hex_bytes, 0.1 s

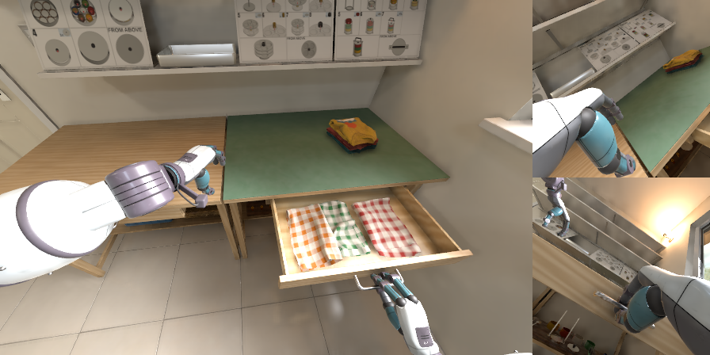R 350 622 157, -12 43 89, -5 -90 43, 0, tips 21 52 152, 31 63 154, 6 61 152. L -163 399 398, 9 91 40, -18 41 -89, 79, tips 21 -9 153, 30 -107 155, 6 -108 154. Base. Head -9 46. Camera 1323, 0 72 70, 100 0 0

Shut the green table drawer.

80382B85E7EF80680BFFF80080080080080080080080080080080080080080080055D800800800800800800800800800800800800800800
